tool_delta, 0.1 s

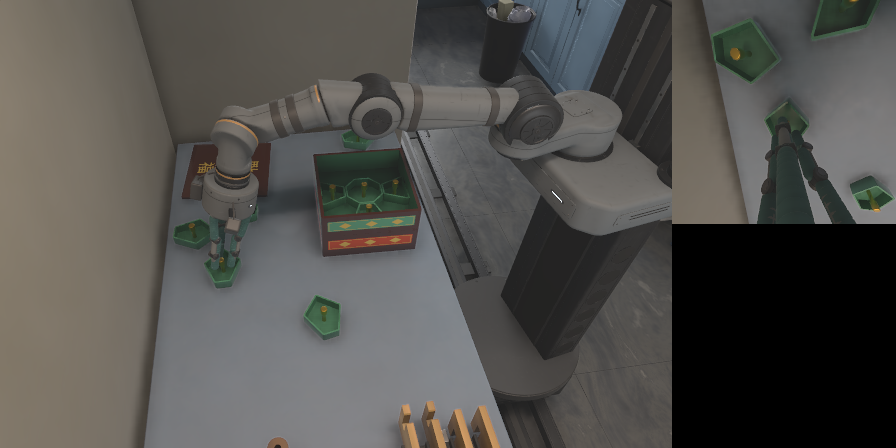R -236 813 672, -22 96 -16, 55 26 79, 23. Base. Camera 856, 0 73 69, 100 0 0

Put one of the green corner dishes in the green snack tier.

R500499506500500499487 B500500500
